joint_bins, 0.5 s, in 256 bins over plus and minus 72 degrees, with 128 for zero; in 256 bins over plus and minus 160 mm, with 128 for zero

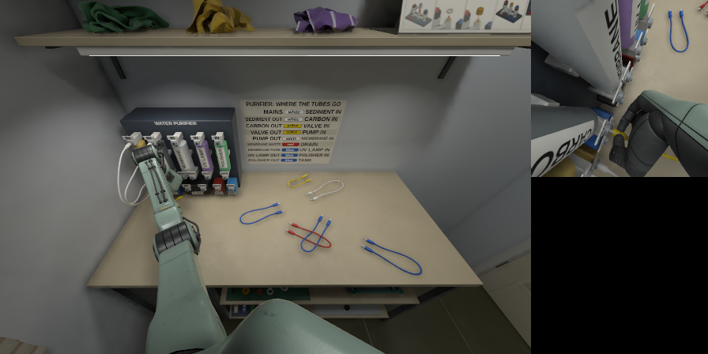R joints 31 55 56 -4 -93 134, 771 -419 141, 76 -2 -65, -62 -34 -71, 0, tips 23 42 129, 25 66 131, 8 54 76, -14 51 67. Torso joints 572. Base. Head -63 43. Camera 67 -73 758, 33 -66 -68, -89 -45 0

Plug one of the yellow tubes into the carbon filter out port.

127 128 127 127 131 139 0 128 128 128 128 128 128 128 128 128 128 128 128 128 128 128 128 128 128
